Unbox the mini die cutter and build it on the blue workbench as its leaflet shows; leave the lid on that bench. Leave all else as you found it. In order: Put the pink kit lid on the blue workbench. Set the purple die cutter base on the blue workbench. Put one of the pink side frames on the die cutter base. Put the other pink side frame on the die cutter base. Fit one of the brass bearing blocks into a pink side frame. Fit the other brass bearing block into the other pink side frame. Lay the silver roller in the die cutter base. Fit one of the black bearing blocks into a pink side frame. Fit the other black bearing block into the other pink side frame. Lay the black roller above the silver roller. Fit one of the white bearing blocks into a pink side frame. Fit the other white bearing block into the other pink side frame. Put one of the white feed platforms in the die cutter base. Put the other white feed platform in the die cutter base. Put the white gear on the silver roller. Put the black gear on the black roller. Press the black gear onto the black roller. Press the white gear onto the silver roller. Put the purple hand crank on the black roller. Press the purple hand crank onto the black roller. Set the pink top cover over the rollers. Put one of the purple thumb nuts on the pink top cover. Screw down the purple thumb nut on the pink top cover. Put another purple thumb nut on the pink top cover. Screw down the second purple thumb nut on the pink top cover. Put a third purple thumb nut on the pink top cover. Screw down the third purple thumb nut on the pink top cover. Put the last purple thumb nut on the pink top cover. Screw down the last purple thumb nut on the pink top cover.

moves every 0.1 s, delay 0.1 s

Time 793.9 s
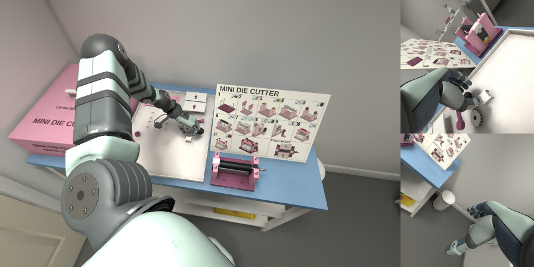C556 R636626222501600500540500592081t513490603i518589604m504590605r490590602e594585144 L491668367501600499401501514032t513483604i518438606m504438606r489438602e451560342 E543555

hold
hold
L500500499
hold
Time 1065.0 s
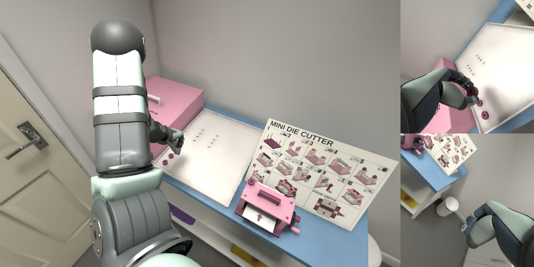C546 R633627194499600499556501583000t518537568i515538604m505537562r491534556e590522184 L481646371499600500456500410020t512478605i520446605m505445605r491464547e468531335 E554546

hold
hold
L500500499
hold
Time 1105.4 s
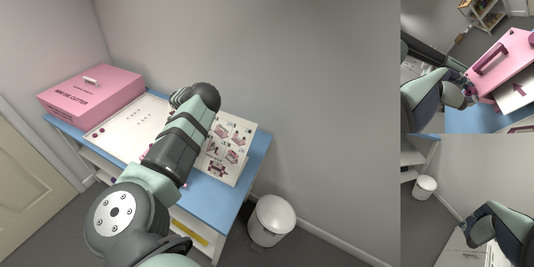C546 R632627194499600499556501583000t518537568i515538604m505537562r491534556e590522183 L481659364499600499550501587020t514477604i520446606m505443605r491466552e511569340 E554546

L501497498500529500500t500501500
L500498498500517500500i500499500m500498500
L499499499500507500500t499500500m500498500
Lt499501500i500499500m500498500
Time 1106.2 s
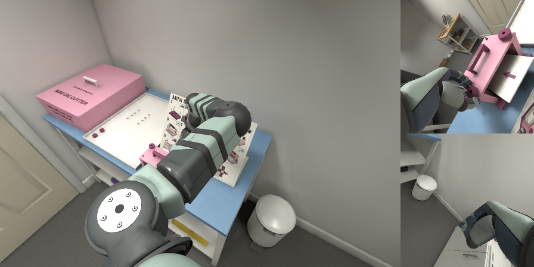C546 R632628194499600499556501583000t518537568i515538604m505537562r491534556e590522183 L481658364499600498573502568033t513483604i519437605m505437605r491466554e522574333 E554546

hold
L498500499500485500500i500501500
L497500499500469500500
L497501500501458500500e439474532
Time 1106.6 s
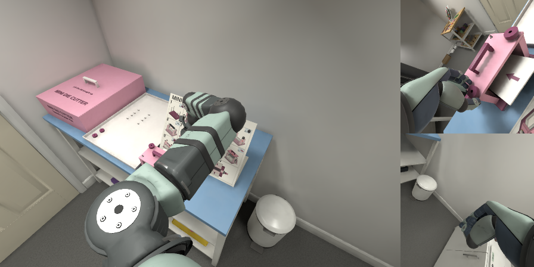C546 R632628194499600499556501583000t518537568i515538604m505537562r491534556e589522183 L480658364499600498550502587034t513483604i520438605m505437605r491466555e513571339 E554546

L497501500501452500500
L498500499501448499500
L499500499500446500500
L500500498500445500500
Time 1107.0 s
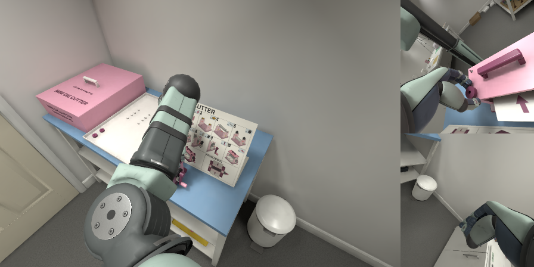C546 R632628194500600499556501583000t518537568i515538604m505537562r491534556e590522183 L481659364500600499484501599034t513484604i520438605m505437605r491466555e485563347 E554546

L500500498500445500500
L500500498500445500500
L499500498501445500500
L499499499501445501500
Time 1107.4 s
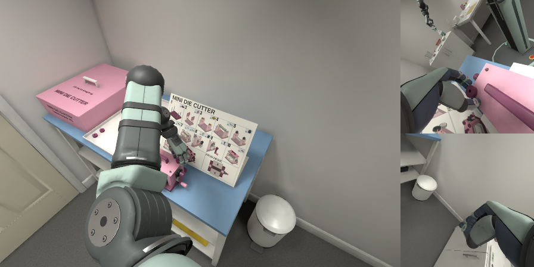C546 R633628194499600499556501583000t518537568i515538604m505537562r491534556e590522183 L481659364500600499417501555034t513484604i520438605m505437605r491466555e468556346 E554546

L499499499500449500500
L500499499500466500500
L499499499501484500500
L500499500501495500500
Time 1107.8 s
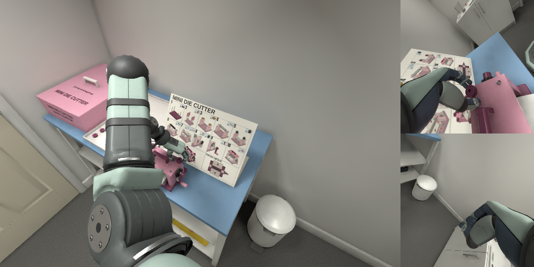C546 R633628194499600499556501583000t518537568i515538604m505537562r491534556e590522184 L481659365500600499400500506034t513484604i520438605m505437605r491466555e463551344 E554546

hold
hold
hold
Lt500498500m500501500
L500498499500501500500t500495500i500504500m500504500
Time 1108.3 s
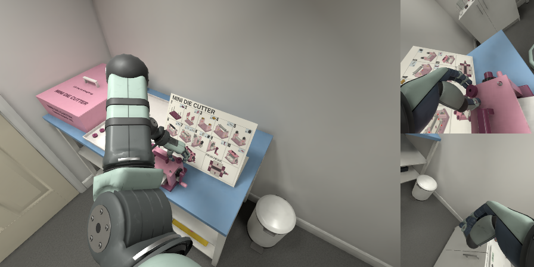C546 R633628194499600499556501583000t518537568i515538604m505537562r491534556e590522183 L481659365500600499400500505033t513483604i520438605m505438605r491466555e463551344 E554546

Lm500504500
L500499500500503500500t500496500m500504500
L500499500500513500500t500496500i500503500m500504500
L500499499500525500500t499496500i500503500m500504500
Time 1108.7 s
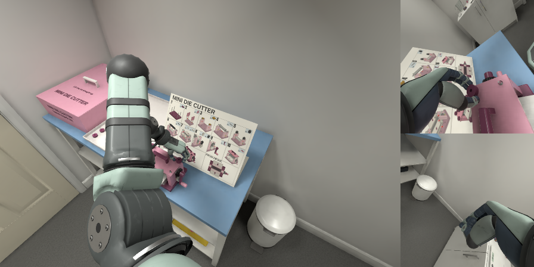C546 R633628194499600499556501583000t518537568i515538604m505537562r491534556e590522183 L482658365500600499401500513024t513478604i520441605m505442605r491466555e464552344 E554546

L500499499500531500500t499496500i500499500m500504500
L499499499500532500500t500498499i500501500m500501500
L499499499500533500500t500490497i499504499m500504498r500500499
L500499499500532500500t500483494i499508498m500508496r500500497
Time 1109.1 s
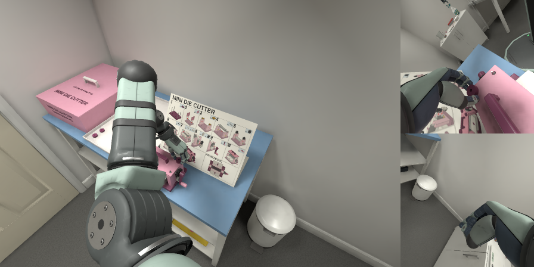C546 R633628194499600499556501583000t518537568i515538604m505537562r491534556e590522183 L482658365500600499418500557021t514476604i520442605m505444605r491466555e469556346 E554546

L500499498499532500500t501482494i499509498m500509496
L500499498499532500500t500489497i500507499m500506498
L499498497500532500500t500488497r500500498
L499498497500532500500t499486496i499508498m500506498r500500498
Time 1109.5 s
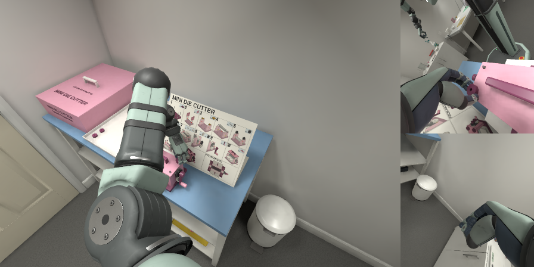C546 R632628194499600499556501583000t518537568i515538604m505537562r491534556e590522183 L482659365500600499454501589019t514475604i520442605m505445605r491466552e477561347 E554546

L498498497500533500500t499484495i499509498m500507498r500500498
L498498497500533500500t499483494i499509497m500507497r500500498
L498498498500532500500r500499498
L498497498500532500500r500499498
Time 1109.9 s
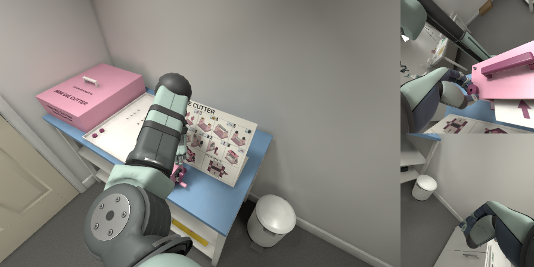C546 R632628194499600499556501583000t518537568i515538604m505537562r491534556e589522183 L482659364500600498501502600018t515475604i519442605m505446605r491466549e490564347 E554546

L498497498500532500500
L497497498500530500500
L497497498500519501500t495483494r500499499
L497497499501507501500
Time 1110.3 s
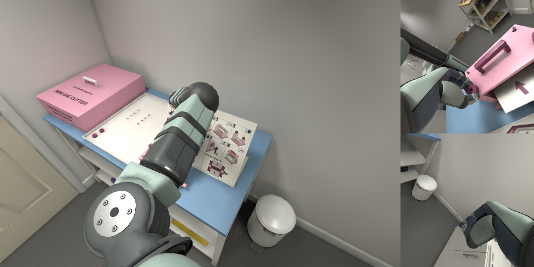C546 R632628194499600499556501583000t518537568i515538604m505537562r491534556e589522183 L481659364500600498539502592018t518475604i519442605m505447604r491465548e505568342 E554546

hold
Lt493483494i500510498r500499499
L496497499500501500500t493479492i500512497m500507497
L496497499500505500500t495471486i499516495m500511495
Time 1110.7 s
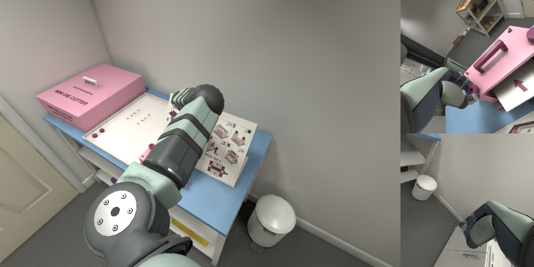C546 R632628194499600499556501583000t518537568i515538604m505537562r491534556e589522183 L482659364500600498541502591018t517475604i520442605m504447604r491464547e506568342 E554546

L497497499501510500500t495470485i498517494
L497497499501513501500t496468485i498518494m500513494
L498497499501514501500t496469485
L498497499501513500500
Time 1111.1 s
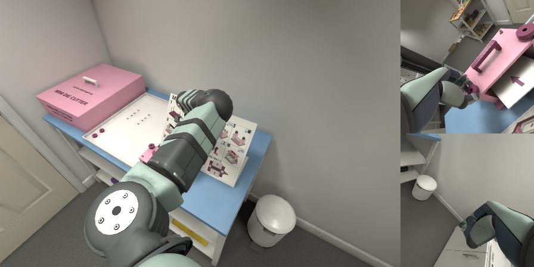C546 R632628194499600499556501583000t518537568i515538604m505537562r491534556e589522183 L482659364499600498556502583017t516474604i519443605m504448604r491463547e514571338 E554546

L498496499501513500500
L497497499501514500500
L497497499501514500500t494469484
L497496500501514500500
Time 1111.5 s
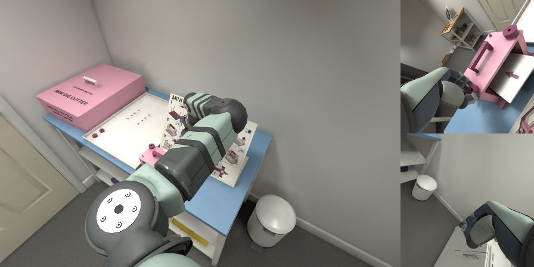C546 R632628194499600499556501583000t518537568i515538604m505537562r491534556e589522183 L481659363500600498571502570017t517474604i519442605m504448604r491463547e522574333 E554546

L499497500501513500500
L499497500500508501500
hold
Lt492469485i499520493
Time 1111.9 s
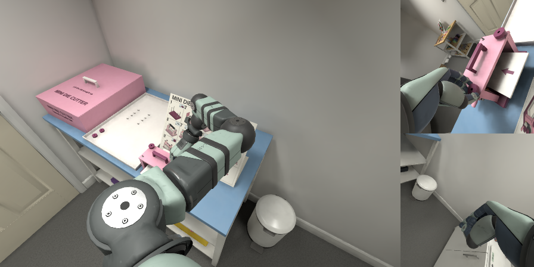C546 R632628194499600499556501583000t518537568i515538604m505537562r491534556e589522183 L481659363499600497579503561016t517474604i519441605m503448604r491463547e526583329 E554546

hold
L499499499500500500500
hold
Lt491469484i496518494
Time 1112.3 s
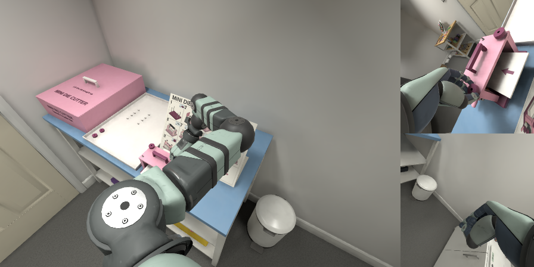C546 R632628194499600499556501583000t518537568i515538604m505537562r491534556e590522183 L482659363499600497579503562016t516474604i522443605m503448604r491463547e525583330 E554546

hold
L499499499500500500500
hold
Lt491470485
hold
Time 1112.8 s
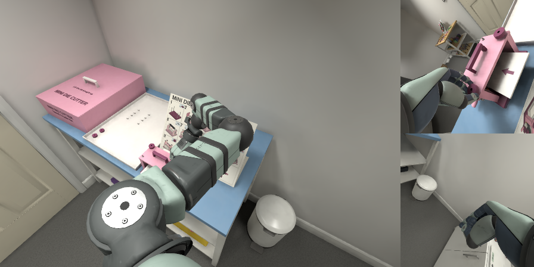C546 R632628194499600499556501583000t518537568i515538604m505537562r491534556e590522183 L482659364499600496578503562016t515474604i520442605m503448604r491463547e525583330 E554546

Lt493471486
Lt494485495i499509498m501506498
L499497499502501499500t501500500i500500501m500500501
L499497499503502499500t500501500i500499500m500499500
L499497499
Lt499500499i500500499m500499499
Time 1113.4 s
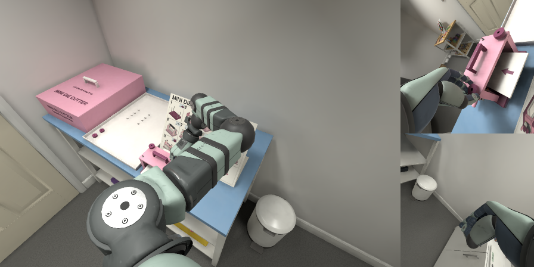C546 R632628194499600499556501583000t518537568i515538604m505537562r491534556e590522183 L482659364499600498579502561020t516476604i521440606m503447605r491463547e526584329 E554546

L499499500500500500500t499500499i500499499m500498499
Lt499505500i500495500m500494500r500500501
Lt497511500i499491500m501489500r500501504
Li499493500m502487500r500503505
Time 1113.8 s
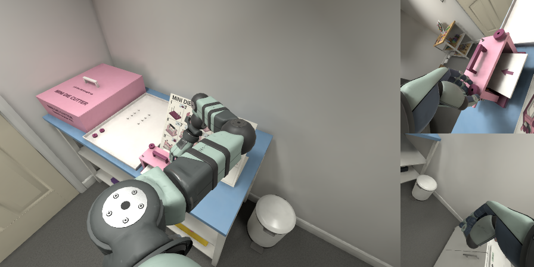C546 R632628194499600499556501583000t518537568i515538604m505537562r491534556e590522183 L481658364499600499579502561026t515479604i521437605m503443605r491463547e526584329 E554546

Lt498506500i499497500m502494500r500502506
Lt499501500i500501500r500501505
Li500503500
Li500503500r500500502
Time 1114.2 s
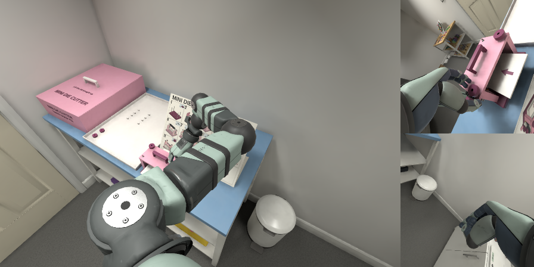C546 R632628194499600499556501583000t518537568i515538604m505537562r491534556e590522183 L481658364499600499579502561040t513486604i520433605m505435605r491466554e526584329 E554546

hold
L499499499
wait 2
L499499499500499500500
L499495499500496500500
L499490500500492500500e492481509
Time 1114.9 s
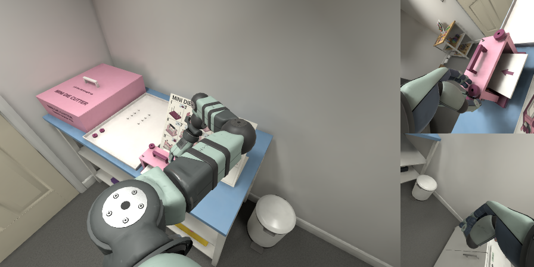C546 R632628194499600499556501583000t518537568i515538604m505537562r491534556e590522183 L481658364499600498579502562038t513486604i520435605m505435605r491466555e526583329 E554546

L498486500500488500500e487471513
L498484499500486499500e484469514
L498485499500488500500e486477511
L498489499500491500500e488483508
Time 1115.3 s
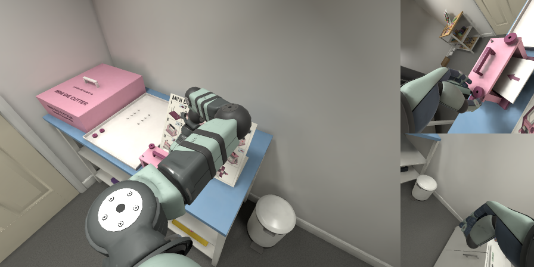C546 R632628194499600499556501583000t518537568i515538604m505537562r491534556e590523183 L482652364500600498567501575038t513486604i520435605m505435605r491466555e520572334 E554546

L499494499500495500500
hold
L499500499
hold
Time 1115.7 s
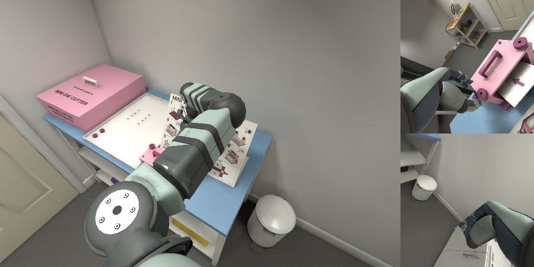C546 R632628194499600499556501583000t518537568i515538604m505537562r491534556e590523183 L482650364499600498562502579038t513486604i520435605m505435605r491466555e519570335 E554546

hold
hold
L499499500500496500500e491493505
L498500502500491500500e482485510
L498500504500486500500
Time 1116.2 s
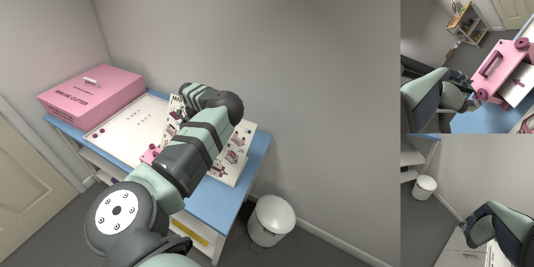C546 R632628194499600499556501583000t518537568i515538604m505537562r491534556e590522183 L481650365499600498557502582038t513486604i520435605m505435605r491466555e515567338 E554546

L497500505500483500500e466483516
L497500506501482499500e461482515
L498501505500481499500e462486513
L498500504500481500500e461495512
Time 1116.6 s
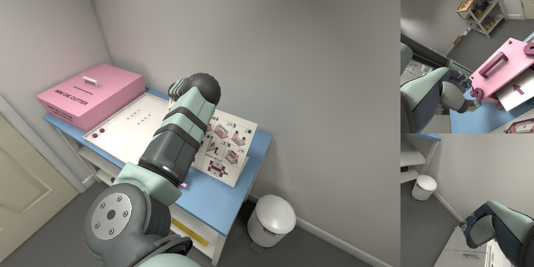C546 R632628194499600499556501583000t518537568i515538604m505537562r491534556e590522183 L481650367500600498533502594038t513486604i520435605m505435605r491466555e500560344 E554546

L499500505500481500500e465497509
L498501505501481500500e466500507
L498500505500481500500
L498500505500481500500
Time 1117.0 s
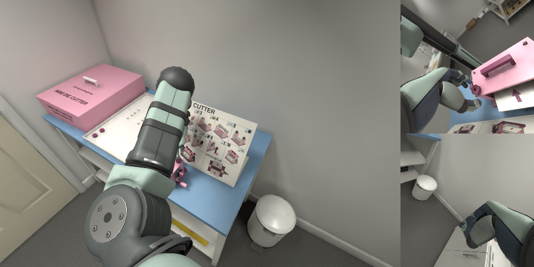C546 R632628194499600499556501583000t518537568i515538604m505537562r491534556e590522183 L481650370500600498505502600038t513486604i520435605m505435605r491466555e485559347 E554546

L499500505501481500500
L499500504501481500500
L499500504500481499500
L498500505500481499500
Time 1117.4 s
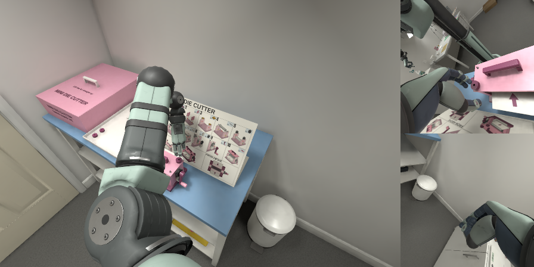C546 R632628194499600499556501583000t518537568i515538604m505537562r491534556e590522183 L481650373501600499476501597038t513486604i520435605m505435605r491466555e474560348 E554546

L498500505500481500500
L499500505500481500500
L499499505501481500500
L499499505501481500500
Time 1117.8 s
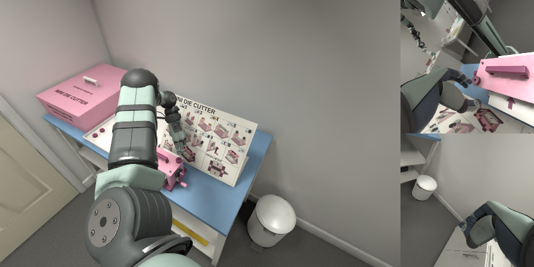C546 R633627194499600499556501583000t518537568i515538604m505537562r491534556e590522183 L480651376501600499450501586038t513486604i520435605m505435605r491466555e466560347 E554546

L499500504500482500500
L498500504500482500500
L499500505501481500500
L499499505501481500500
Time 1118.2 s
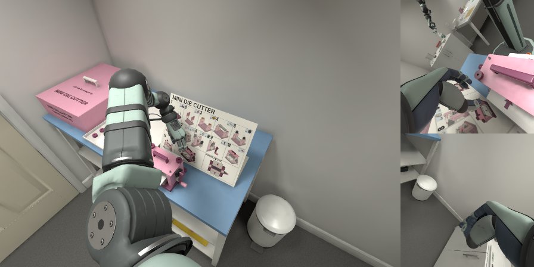C546 R633627194499600499556501583000t518537568i515538604m505537562r491534556e590522183 L480651378501600500428501569038t513486604i520435605m505435605r491466555e460560346 E554546

L499499505500481500500
L499500505500481500500
L499500505500481500500
L499499505501481500500
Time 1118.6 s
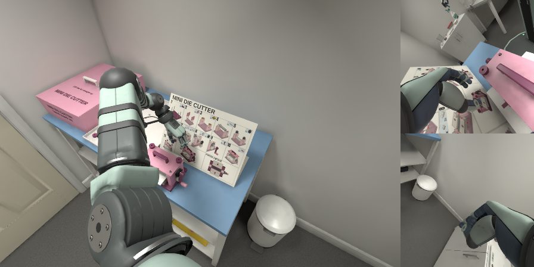C546 R633627194499600499556501583000t518537568i515538604m505537562r491534556e590522183 L480651381500600499411501546038t513486604i520435605m505435605r491466555e456558344 E554546

L499499505501481500500
L499499505500482500500
L499499505500482500500
L498500505500481500500
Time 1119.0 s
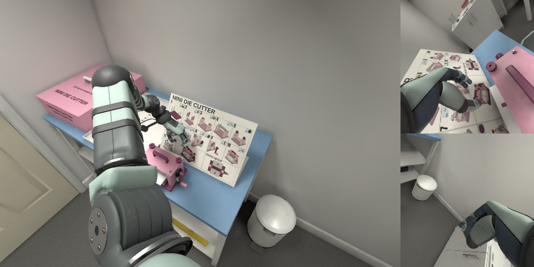C546 R633627194499600499556501583000t518537568i515538604m505537562r491534556e590522183 L480651384500600500402500519038t513486604i520435605m505435605r491466555e454556343 E554546

L499499505500481500500
L499499505500481500500
L499499505501481500500
L499499505501481500500
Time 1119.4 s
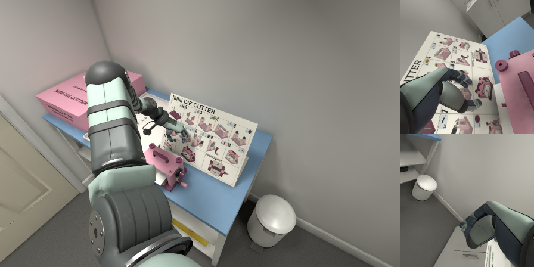C546 R633627194499600499556501583000t518537568i515538604m505537562r491534556e590522183 L479651387500600500400500490038t513486604i520435605m505435605r491466555e452553341 E554546

L499499505500481500500
L499499505500481500500
L498500505500481500500
L498500505500482500500
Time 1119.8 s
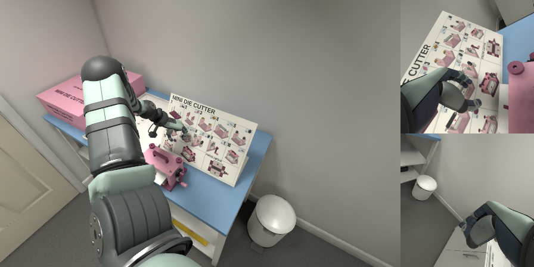C546 R633628194499600499556501583000t518537568i515538604m505537562r491534556e590522183 L479651390500600500407500463038t513486604i520435605m505435605r491466555e452550340 E554546

L499499505500482500500e508494501
L499499505501481500500e510493501
L500499505501481500500
L500499505500481500500
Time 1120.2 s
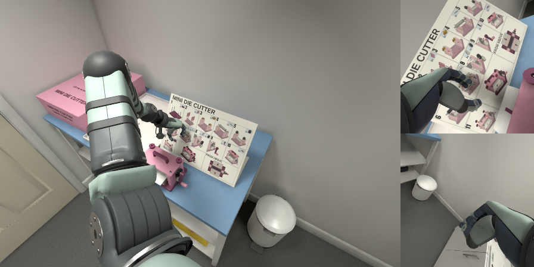C546 R633628194499600499556501583000t518537568i515538604m505537562r491534556e590522183 L478652392500600500421500438038t513486604i520435605m505435605r491466555e455547340 E554546

L499499506500481500500
L498500505500482500500
L498499504500483500500
L499499504500486500500
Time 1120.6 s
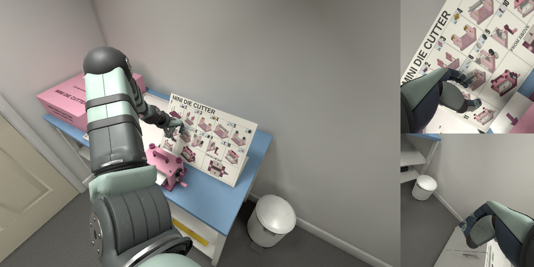C546 R633628194499600499556501583000t518537568i515538604m505537562r491534556e590522183 L478652395500600500441500419038t513486604i520435605m505435605r491466555e456545340 E554546

L500499502500490500500
hold
L499499499501499500500
L499499499
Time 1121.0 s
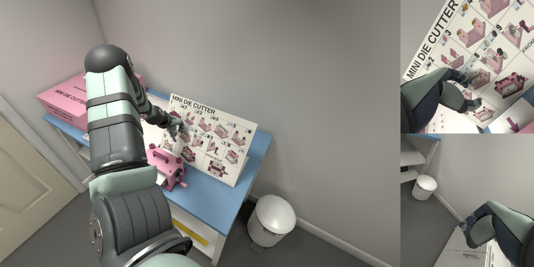C546 R633628194499600499556501583000t518537568i515538604m505537562r491534556e590522183 L478652396500600500448500414038t513486604i520435605m505435605r491466555e457544340 E554546

L499499499500500500500
L500499499
B497504500
B492510500
B486517500
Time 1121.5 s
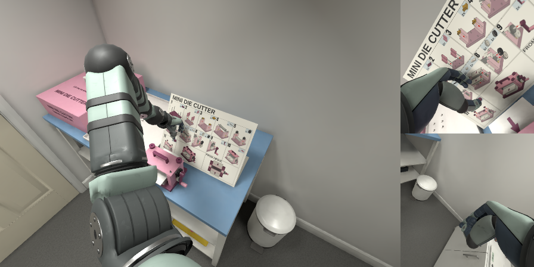C546 R632628195499600499556501583000t518537568i515538604m505537562r491534556e588522184 L478652396500600500448500414038t513486604i520435605m505435605r491466555e455544340 E554546

B481524500
B476530500
B472536500
B467541500
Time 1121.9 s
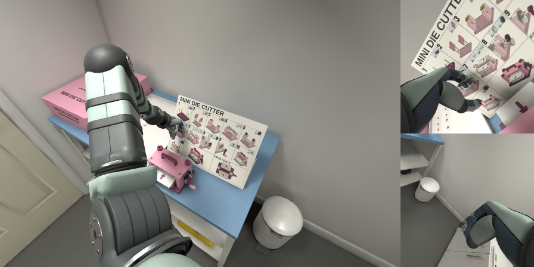C546 R632628194499600499556501583000t518537568i515538604m505537562r491534556e587522184 L477652396500600500448500414038t513486604i520435605m505435605r491466555e454544341 E554546

B464546499
B461549499
B459552500
B457554500
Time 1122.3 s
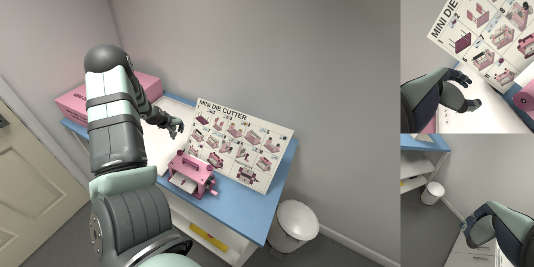C546 R632628194499600499556501583000t518537568i515538604m505537562r491534556e586522184 L478652396500600500448500414038t513486604i520435605m505435605r491466555e453544341 E554546

B456555499
B456555499
B458554500
B459552500
